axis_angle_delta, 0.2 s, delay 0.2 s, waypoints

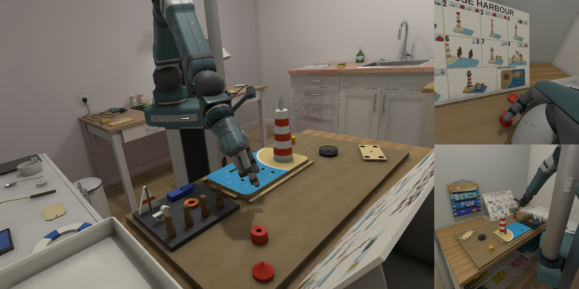R 502 458 974, -10 41 -91, 97 24 0, 27, tips 15 18 124, 15 76 125, 6 43 74. Base. Camera 1003 603 1239, -86 -39 -34, -37 92 -12

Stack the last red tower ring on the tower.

position: 8.8 -0.1 -5.3; rotation: -0.04 -0.08 -1.00 4.8; gripper: 2.7; thumb: 0.0 0.0 0.0; index: 0.0 0.0 0.0; middle: 0.0 0.0 0.0
base: 0.0 0.0 0.0
